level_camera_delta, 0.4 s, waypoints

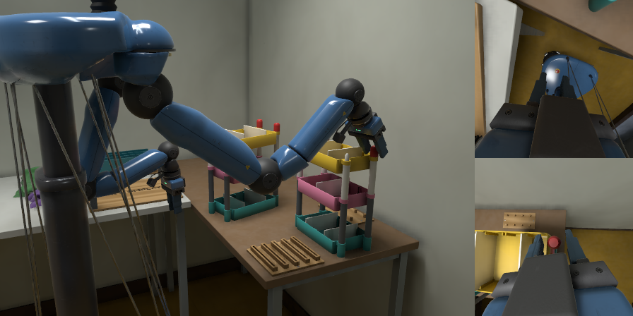R 404 314 1212, 47 81 35, 59 1 -81, 46. L -236 599 1473, 6 100 4, 57 0 -82, 30. Base. Camera 636, 0 27 96, 100 1 0

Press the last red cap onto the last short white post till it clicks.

R494475491500502499500 L529484532505488493500 B500500500
